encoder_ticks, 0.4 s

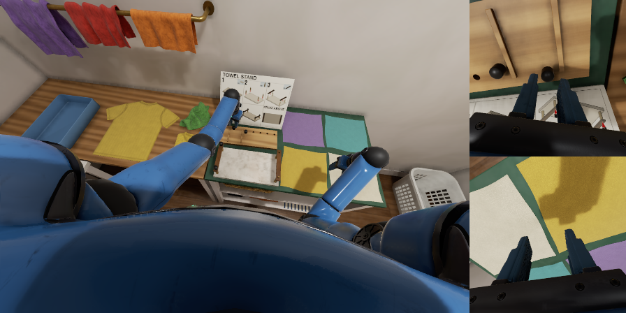R joints 35 6 113 4 -108 -18, 426 -439 127, 19 -6 -98, 26 96 0, 50. L joints -11 42 45 0 -83 -9, 672 96 64, 8 -2 -100, 34 94 1, 30. Torso joints 719. Base. Head 8 64. Camera 92 8 824, 43 6 -90, 14 -99 0
2444,2113,3334,2092,823,1844,50,1920,2526,2563,2052,1108,1947,30,719,0,0,2048,2139,2777

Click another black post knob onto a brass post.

2444,2113,3334,2093,823,1844,50,1921,2526,2560,2052,1113,1947,30,719,0,0,2048,2139,2777
